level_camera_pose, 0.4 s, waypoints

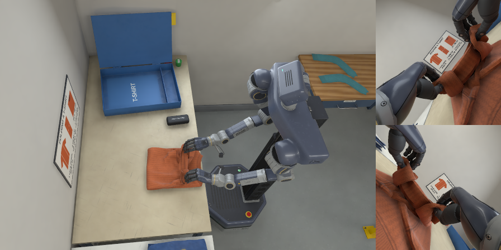R 148 1580 815, -79 60 -9, -51 -74 -44, 0, tips 17 46 121, 20 61 126, 4 60 125, -12 56 122, -28 56 109. L 155 1580 642, -79 60 -9, 60 74 -31, 1, tips 17 -45 121, 21 -62 126, 4 -60 125, -13 -56 122, -27 -56 109. Base. Camera 2462, 8 84 53, 100 -10 0
R537895454421560491449426456000t500500500i500500500m500500500r500500500l500500500 L539895411421560491560574469001t500500500i500500500m500500500r500500500l500500500 B500500500

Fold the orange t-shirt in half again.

Rt502519490i500482493m501493497r500499499 L539895411421561491560574469000t501479489i499520492m500508497r500501499l500499500
